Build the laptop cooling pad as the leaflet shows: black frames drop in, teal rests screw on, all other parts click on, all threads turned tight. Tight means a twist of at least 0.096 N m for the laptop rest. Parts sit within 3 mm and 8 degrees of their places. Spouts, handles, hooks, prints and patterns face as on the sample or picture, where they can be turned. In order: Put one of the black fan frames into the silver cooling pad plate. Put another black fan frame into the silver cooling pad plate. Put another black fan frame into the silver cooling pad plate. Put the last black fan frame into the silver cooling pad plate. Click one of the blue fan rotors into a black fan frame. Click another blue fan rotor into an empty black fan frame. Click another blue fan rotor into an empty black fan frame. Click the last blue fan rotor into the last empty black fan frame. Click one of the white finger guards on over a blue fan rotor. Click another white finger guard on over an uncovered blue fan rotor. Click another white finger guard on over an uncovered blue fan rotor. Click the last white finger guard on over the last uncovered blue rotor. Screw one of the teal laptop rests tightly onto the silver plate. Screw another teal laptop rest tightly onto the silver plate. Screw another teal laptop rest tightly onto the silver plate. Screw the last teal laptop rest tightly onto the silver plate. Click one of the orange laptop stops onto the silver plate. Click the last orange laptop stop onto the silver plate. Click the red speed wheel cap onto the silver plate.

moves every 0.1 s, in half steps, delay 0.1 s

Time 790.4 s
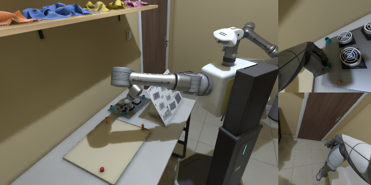C529 R697614623500600500455500589104t509490633i525612635m507613635r489613631e762614551 L463695523500600499597500474019t516468634i526433635m506432635r489453560e472590453

L502498496502586500500t500484496
L500498498502566500500t500484495
L500500498502538500500t499484495
Lt499484495
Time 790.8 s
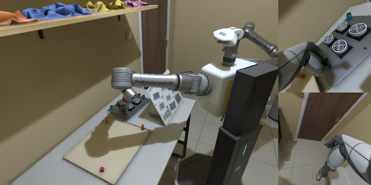C529 R697614623500600500455500589104t509490633i525612635m507613635r489613631e762614551 L463695523500600499567500426019t516468634i526433635m506432635r489453560e475587440

Lt499484495
Lt499487496i499506498m500505498
Lt499492498i499504499m500503499
Lt500497500i500501500m500501500
Lt500501500i500499500m500499500
hold
L500500498500496500500i500499500m500499500
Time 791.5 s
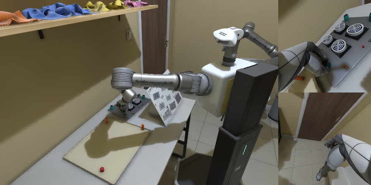C529 R697614623500600500455500589104t509490633i525612635m507613635r489613631e762614551 L463695523500600500565500424022t515469634i526432636m506431635r489453560e476586439

L500500498500470500500t500501500i500499500m500499500
L502500500500438500500t500503500i500497500m500497500
L502498500500414500500t499505500i499494500m500495500r500501503e484512564
L500498500500398500500t499504500r500501506
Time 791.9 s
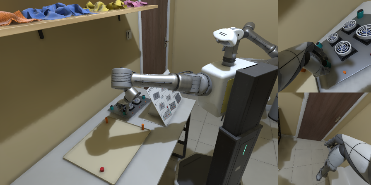C529 R697614623500600500455500589104t509490633i525612635m507613635r489613631e762614551 L463695523500600500586500449026t515471634i526429635m506429635r489453560e475588442

L502498500500392500500t500501500
L502500498498392502500i500499500m501499500r500501506
L502498498496392502500r500501505e494524594
L502498500498392500500r500502504
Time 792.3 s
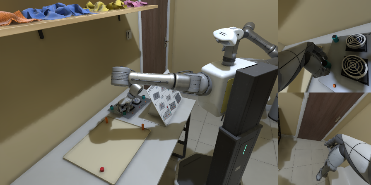C529 R697614623500600500455500589104t509490633i525612635m507613635r489613631e762614551 L463695523500600501597500526032t515473634i525425636m507426635r489455568e472592459

L502498500498392500500
L502500498498392500500r500501501
L500500498498392500500r500500501
L500498498500392500500
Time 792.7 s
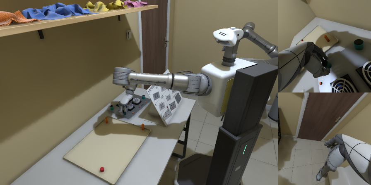C529 R697614623500600500455500589104t509490633i525612635m507613635r489613631e762614551 L463695523500600500547500588032t515473634i525425636m507426635r489457571e471599473

L500498498500392500500
L500500498500392498500e500530510
L500500500502392498500
L500500498502396500500
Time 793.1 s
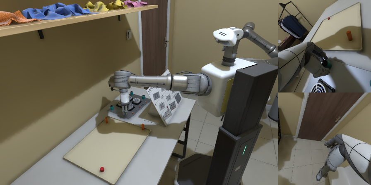C529 R697614623500600500455500589104t509490633i525612635m507613635r489613631e762614551 L463695523500600500468500595032t515473634i525425636m507425635r489456571e471606477

L500500496500412500500
L500498498500432500500
L500498498502462500500
L500498498502488500500
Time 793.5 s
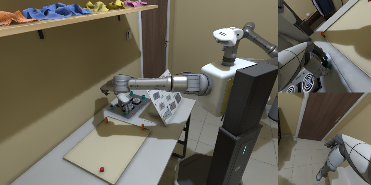C529 R697614623500600500455500589104t509490633i525612635m507613635r489613631e762614551 L463695523500600499420500560032t515473634i525425636m507425635r489456571e471610472

hold
hold
L500500498t500498500i500502500m500501500
L498500498502498500500t501495500i500506500m500504500
hold
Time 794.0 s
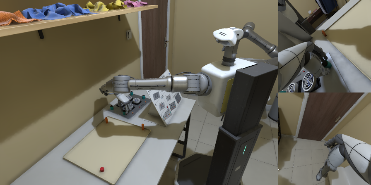C529 R697614623500600500455500589104t509490633i525612635m507613635r489613631e762614551 L463695523500600500419500558031t515473634i525425636m507426635r489456571e471610471

L500498498500500500500t501496500i500506500m500504500
Lt501496500i500505500m500504500
L500498498500502500500t500501500m500504500
L500498498500508500500t500497499i500503499m500501500
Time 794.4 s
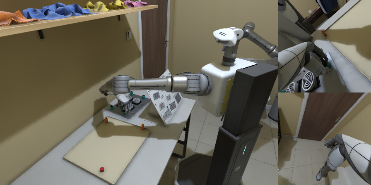C529 R697614623500600500455500589104t509490633i525612635m507613635r489613631e762614551 L462695523500600500418500558022t515469634i526431636m507430635r489456571e471610471

L500498498500518500500t501491497i499505498m500503498r500500498
L500500498500540500500t502483495i499508497m499505497r500500497
L500498500500564500500t502483495i498509497m499507497r500500497
L502498498500586500500t501484495r500500497
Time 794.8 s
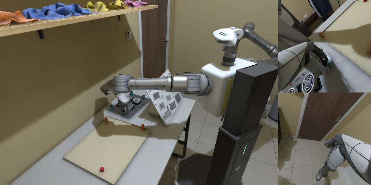C529 R697614623500600500455500589104t509490633i525612635m507613635r489613631e762614551 L462695523500600500429500570020t516468634i526432635m507431635r489456570e471610473

L502498498500600502500t501484496r500500497
L502498498500604502500t501484496r500500497e504466520
L502498498500604500500t501484496r500500497
L500498498498604500500t501484495r500499497
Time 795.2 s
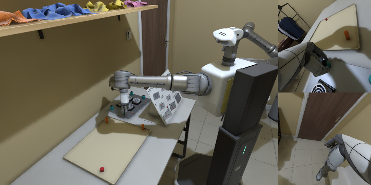C529 R697614623500600500455500589104t509490633i525612635m507613635r489613631e762614551 L462695523500600501492499600019t516468634i525433635m506432634r489456566e471604477

L500498496498604500500t501484495r500499497
L500498496500606500500t501484495r500499497
L500498496500606500500t501484495
L500498496500604502500t501483495r500499498
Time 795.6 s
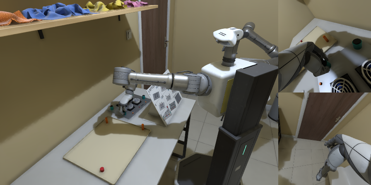C529 R697614623500600500455500589104t509490633i525612635m507613635r489613631e762614551 L462695523501600500566500575019t516468634i525433635m506432634r489455562e471598472

L500498496502604500500t501483495
L498498496502604500500t500483495r500498499e506470424
L498500496502604500500t500483495
L498500496502604500500t500483495
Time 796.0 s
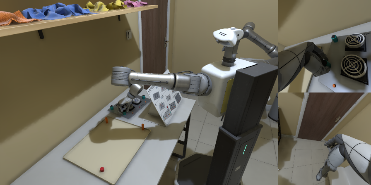C529 R697614623500600500455500589104t509490633i525612635m507613635r489613631e762614551 L463695524500600500600500505019t516468634i525433635m506432634r489454560e472592458

L498498496502602500500t500483495
L498498496502588500500t500484495
L496498496502568500500t500483495
L496498496502536500500t500483495
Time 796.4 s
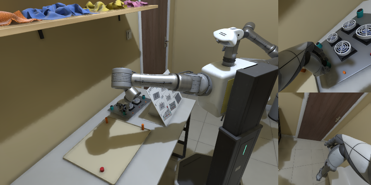C529 R697614623500600500455500589104t509490633i525612635m507613635r489613631e762614551 L463695523499600499577500436019t516468634i525433635m506432634r489453560e475588442

Lt500484495
L496498498502500498500t500483495
Lt500483495
Lt499483495
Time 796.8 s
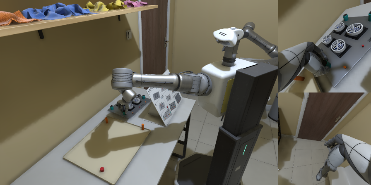C529 R697614623500600500455500589104t509490633i525612635m507613635r489613631e762614551 L463695523499600500565500424019t516468634i525433635m506432634r489453560e476587439

Lt499488497i499506499m500504499
Lt500496499i500502500m500501500
Lt500501500i500499500m500499500
hold
L496500496500494500500m500499500
L498500496500466498500t500500499i500499500m500499500e494500520
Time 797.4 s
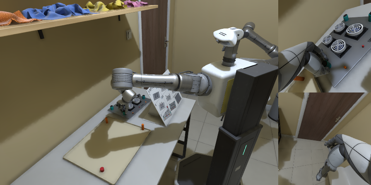C529 R697614623500600500455500589104t509490633i525612635m507613635r489613631e762614551 L463695523500600500565500424022t515470634i526432636m506431635r489453560e476587439

L500500498500436498500t500502500i500497500m500497500
L500498500500414500500t499504500i500494500m500495500r500501503
L502498500500398502500t499504500r500503506
L502498500500392502500t500502500r500503507e484524594
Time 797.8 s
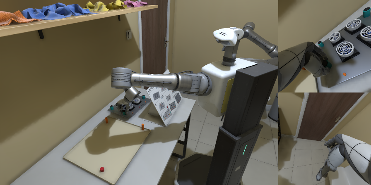C529 R697614623500600500455500589104t509490633i525612635m507613635r489613631e762614551 L462695523501600500590499456027t515472634i526429636m506428635r489453561e474589446

L502500500498390500500r500502507
L502500500498390500500m501499501r500501505
L502500498498390500500e498528584
L502498498498390500500r500500502
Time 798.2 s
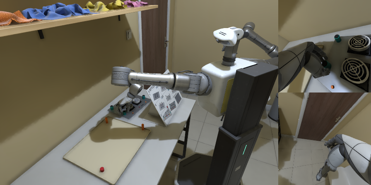C529 R697614623500600500455500589104t509490633i525612635m507613635r489613631e762614551 L462695523500600501594500535033t515474634i526425636m506426635r489457569e471594464

L502498500498392500500
L502500498498392500500
L500500498500390500500
L500500498500392500500
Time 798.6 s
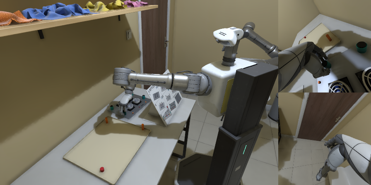C529 R697614623500600500455500589104t509490633i525612635m507613635r489613631e762614551 L462695523500600500538500592033t515474634i526425636m507425636r489457571e471601475

L500500498500392498500
L500500500502392500500
L500498498502396500500
L500498496502410500500
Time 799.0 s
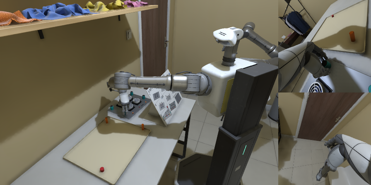C529 R697614623500600500455500589104t509490633i525612635m507613635r489613631e762614551 L462695523500600500459500591033t515474634i526425636m507425636r489457571e471608476

L500498498502430498500e496510478
L500500498502460498500
hold
L502498498500498500500
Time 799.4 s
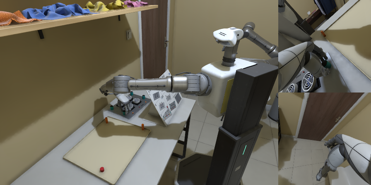C529 R697614623500600500455500589104t509490633i525612635m507613635r489613631e762614551 L462695523500600500419500559033t515474634i526425636m507425636r489457571e471610471

hold
hold
L500498500t500499500i500503500m500503500
Lt501495501i500506500m500506500
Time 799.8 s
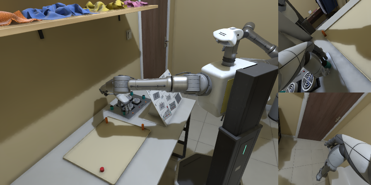C529 R697614623500600500455500589104t509490633i525612635m507613635r489613631e762614551 L462695523500600500419500558033t515474634i526425636m507425636r489457571e471610471

hold
Lt501495500i500506500m500506500
Lt501494500i500505500m500501500
Lt501494498i500503499m500503498
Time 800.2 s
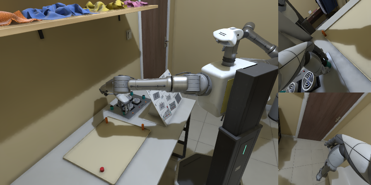C529 R697614623500600500455500589104t509490633i525612635m507613635r489613631e762614551 L462695523500600500419500558022t515469635i526431636m507430636r489457571e471610471

L500500500500506500500t501487496i499505498m499506497r500500497
L500500498500518500500t501484495i498507497m499509496
L502498498500540500500t501486496m499508497r500500497
L502498498500560500500t501486496i499508498m500508497r500500497
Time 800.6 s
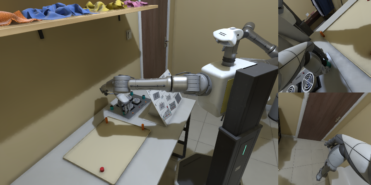C529 R697614623500600500455500589104t509490633i525612635m507613635r489613631e762614551 L462695523501600500425501566019t516467634i525432635m506431635r489456569e471610472

L502498498500578500500t501484495i499509497m500508497r500500497
L502498498500590502500t501482494i499509497m500509497r500500497
L502498498500596502500t501480494i499510497r500499497
L500498498500598500500t501479493m500510496r500499497e502472510
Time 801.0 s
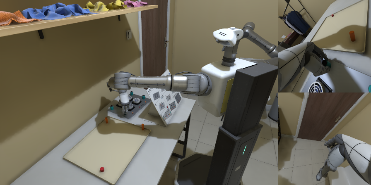C529 R697614623500600500455500589104t509490633i525612635m507613635r489613631e762614551 L463695523500600500477500597019t516467634i526432635m507432635r489456565e471607476

L500498498500596500500t501479493r500499497
L500498498500596500500t501479493i498510497r500499497
L500498498500596500500t501479493
L498498498500596500500t501479493r500499498
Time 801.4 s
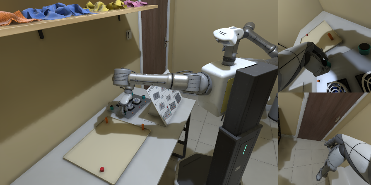C529 R697614623500600500455500589104t509490633i525612635m507613635r489613631e762614551 L463695523500600500549500587019t516467634i526433635m507432635r489455561e471601475

L498498498500596502500t501479493r500499499e500470460
L498498498500594502500t501479493
L498498498500596500500t501478493
L498498498502596500500t501478493
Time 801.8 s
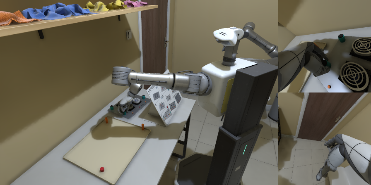C529 R697614623500600500455500589104t509490633i525612635m507613635r489613631e762614551 L463695523500600499595500532019t516468634i526433635m507432635r489454560e471595466

L498498498502596500500t501479493
L498498498500596500500t501479493m500509497
L498500498500596498500t501479493
L498500496502592498500t501479493e516478438
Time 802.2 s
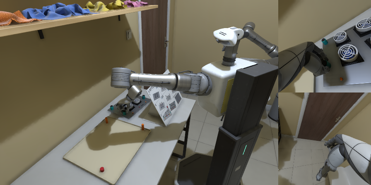C529 R697614623500600500455500589104t509490633i525612635m507613635r489613631e762614551 L463696523500600499592500461018t516468634i526433635m506433635r489454560e473590450

L498498500504570498500t501479493m500507497
L500498502504542500500t500479493i498512496
L502498504502520500500t500479493m500504498
Lt500479493
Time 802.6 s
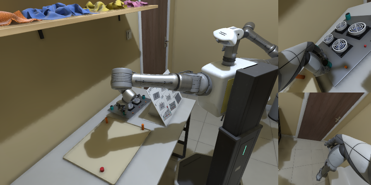C529 R696614623500600500455500589104t509490633i525612635m507613635r489613631e762614551 L462696523499600500566501425017t516467634i525431636m506436634r489454560e475587440

Lt500479493
Lt500479493
Lt500484495i499510497m501503499
Lt500495499i500503499m500501500
L502498502500498498500t500501500i500499500m500499500
hold
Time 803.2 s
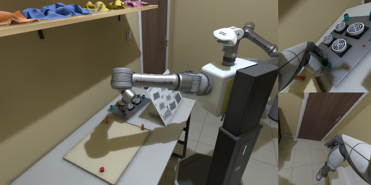C529 R697614623500600500455500589104t509490633i525612635m507613635r489613631e762614551 L462695523499600500565500424019t515468634i525431635m506435635r489454560e476587439

L502500502i500499500m500499500
Lt500500499i500499500m500499500
L502496500t500502500i500496500m500497500
L502484500t499505500i500494500m500491500r500501503
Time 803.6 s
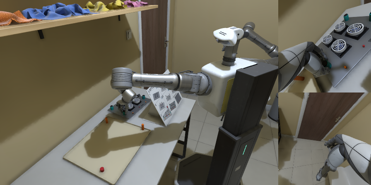C529 R697614623500600500455500589104t509490633i525612635m507613635r489613631e762614551 L463695523500600500565500424023t515471634i525430635m506433635r489454560e476587439

L498468498t499505500m501490500r500502506
L490452490500496500500t500503500m501493500r500502508
L478444482500490500500m501498500r500502507
L460454470500480500500t500499500r500501505
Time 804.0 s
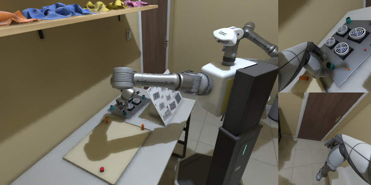C529 R697614623500600500455500589104t509490633i525612635m507613635r489613631e762614551 L461688522500600500567500426035t514475634i525424635m506423635r489456567e477584435

L446468460500470500500r500500503
L442482458500466500500
L442492460500466500500r500500501
L446498460500466500500
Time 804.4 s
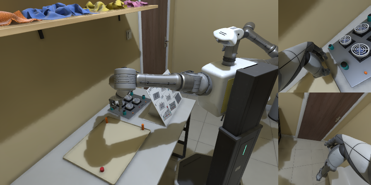C529 R697614623500600500455500589104t509490633i525612635m507613635r489613631e762614551 L449682514500600500582500442034t514474634i525424635m507424635r489456571e480582428

L446500460500466500500
L446502460500470502500
L448506462500474502500
L456510468500484500500
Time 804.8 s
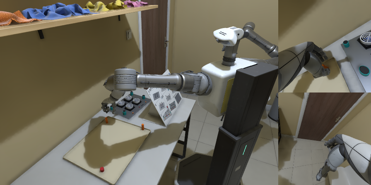C529 R697614623500600500455500589104t509490633i525612635m507613635r489613631e762614551 L437682506500600500593500463034t514474634i525424635m507424635r489457571e481582427

L468514476500492500500
L482514484
L492512494
L500508498
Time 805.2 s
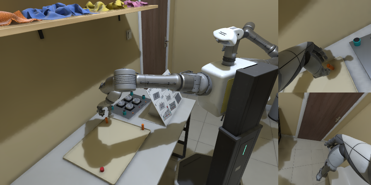C529 R697614623500600500455500589104t509490633i525612635m507613635r489613631e762614551 L431685502500600500595500469034t514474634i525424635m507424635r489457571e480583427

L502504498
L502502498
hold
hold
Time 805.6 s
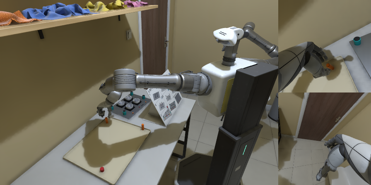C529 R697614623500600500455500589104t509490633i525612635m507613635r489613631e762614551 L431687502500600500595500469034t514474634i525424635m507424635r489457571e480584428

hold
L502508498
L502520498
L502526498
L500526498
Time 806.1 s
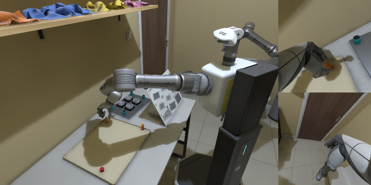C529 R697614623500600500455500589104t509490633i525612635m507613635r489613631e762614551 L431689501500600500595500469034t514474634i525424635m507424635r489457571e479584429

L500524498
L502520498
L502512498
L502508500
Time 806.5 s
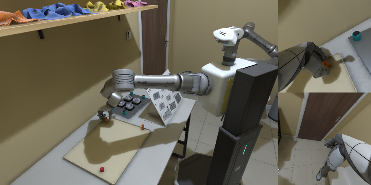C529 R697614623500600500455500589104t509490633i525612635m507613635r489613631e762614551 L431695501500600500595500469034t514474634i525424635m507424635r489457571e478586432

hold
hold
L500498498
hold
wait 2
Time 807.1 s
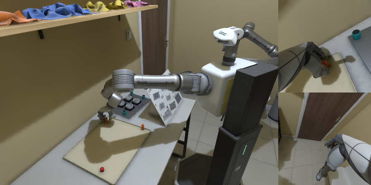C529 R697614623500600500455500589104t509490633i525612635m507613635r489613631e762614551 L431696501500600500595500469034t514474634i525424635m507424635r489457571e477587433

Lt500497500i500504500m500503500
Lt501496500i500505500m500504500
Lt501496500i500505500
Lt501496500i500505500m500504500
Lt501497500i500505500m500504500
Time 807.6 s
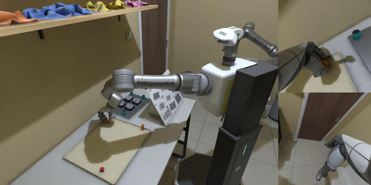C529 R697614623500600500455500589104t509490633i525612635m507613635r489613631e762614551 L431696501500600500595500469026t515470634i525429635m507428635r489457571e477587433

Lt501497500i500505500m500504500
Lt500497500i500506500m500504500
Lt501497501i500505500m500504501
Lt501497501i500505500m500504501
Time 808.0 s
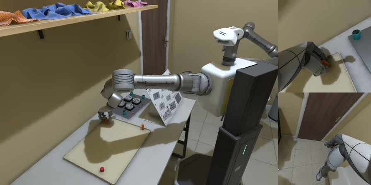C529 R697614623500600500455500589104t509490633i525612635m507613635r489613631e762614551 L431696501500600500595500469016t516467634i525435636m507433635r489457571e477587433

Lt501496500m500505500
Lt501494500m500505500
Lt501495498i500503499m500502499
Lt501492497i499504498m500502498r500500497
